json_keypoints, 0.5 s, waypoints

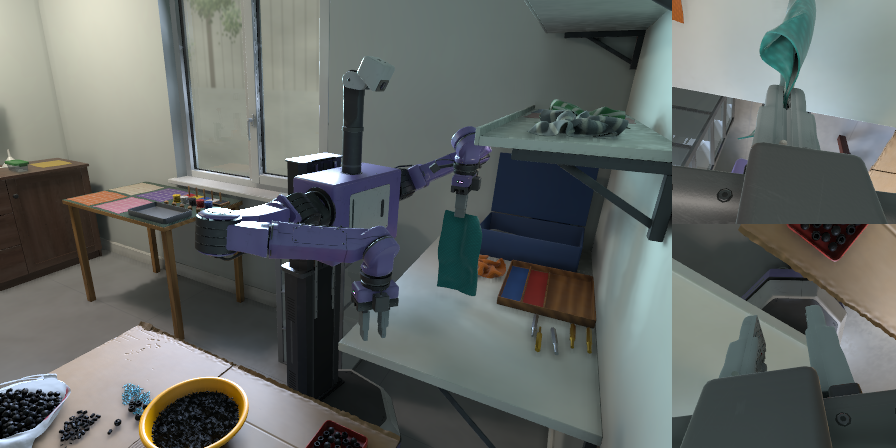R 380 -306 111, 0 0 -100, -54 -84 0, 33. L 347 160 285, -1 5 -100, 21 -98 -5, 3. Base. Camera 842 -967 651, -62 71 -33, 75 67 2
{"right": {"points": [379.4, -306.6, 231.1, 394.2, -284.1, 111.2, 365.5, -328.6, 111.0]}, "left": {"points": [348.3, 154.3, 404.7, 349.4, 148.5, 284.3, 344.6, 171.4, 285.4]}, "base": [0.0, 0.0, 0.000]}

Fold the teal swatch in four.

{"right": {"points": [379.5, -306.7, 231.3, 394.4, -284.2, 111.5, 365.7, -328.7, 111.2]}, "left": {"points": [358.6, 131.7, 388.2, 358.6, 130.3, 267.5, 353.0, 154.6, 269.9]}, "base": [0.2, 0.0, 0.000]}
